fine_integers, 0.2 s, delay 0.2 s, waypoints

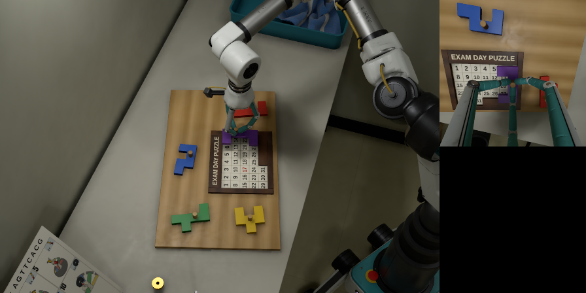R 307 -525 861, 1 -4 -100, -91 -42 1, 8, tips 0 -11 198, 9 5 198, -9 5 198. Camera 889 252 2166, -32 -48 -82, -82 58 -1
30732,-52476,86129,26210,-16756,541,804,0,-1052,19789,928,535,19806,-866,507,19828

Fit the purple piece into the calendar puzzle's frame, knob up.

30759,-52433,85218,26264,-16720,554,0,0,-222,19490,-286,-201,19297,218,-25,19426
